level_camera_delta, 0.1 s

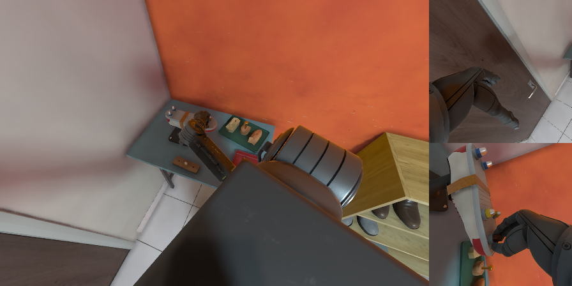R -38 566 521, 46 80 39, -26 -29 92, 12, tips 12 24 104, 20 51 105, 6 46 106, -8 34 55, -18 33 50. L -521 -29 -199, 0 100 0, 76 0 -65, 81, tips 13 10 103, 18 -89 104, 3 -89 105, -11 -90 102, -24 -88 86. Base. Head -50 54. Camera 1523, 0 81 58, 100 0 0

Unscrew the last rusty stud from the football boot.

R499500499500499500488t507543474i496476488m498478485r500500498l500500498 L500500500 B500500500
